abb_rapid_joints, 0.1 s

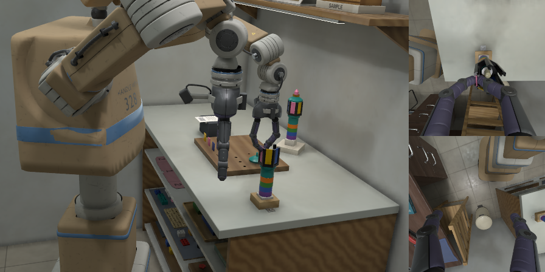R joints 135 40 -106 124 -83 35 81, 313 -266 353, 0 0 -100, 0 100 0, 126, tips 0 -74 146, 0 74 147. L joints 107 15 -121 75 -69 23 -11, 464 214 199, -2 -1 -100, 94 34 -3, 0, tips 0 8 146, 0 -8 146. Torso joints 537. Base. Camera 269 -1119 701, 1 94 -34, 100 1 5
T_ROB_R: MoveAbsJ [134.8,40.2,-105.9,123.7,-83.0,34.8,81.0], vmax, fine, tool0;
T_ROB_R: g_MoveTo 126.1;
T_ROB_R: Set_thumb [0.0,-74.4,146.1];
T_ROB_R: Set_index [0.0,73.6,146.7];
T_ROB_L: MoveAbsJ [107.2,15.5,-120.8,74.8,-68.5,23.4,-10.8], vmax, fine, tool0;
T_ROB_L: g_MoveTo 0.0;
T_ROB_L: Set_thumb [0.0,7.5,145.5];
T_ROB_L: Set_index [0.0,-7.8,146.2];
Set_torso [536.9];
Set_base [0.0,0.0,0.0];

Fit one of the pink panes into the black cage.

T_ROB_L: MoveAbsJ [107.2,15.5,-120.8,74.8,-68.5,23.3,-10.7], vmax, fine, tool0;
T_ROB_L: g_MoveTo 4.8;
T_ROB_L: Set_thumb [0.0,11.6,145.5];
T_ROB_L: Set_index [0.0,-11.8,146.2];
Set_base [0.1,0.0,0.0];
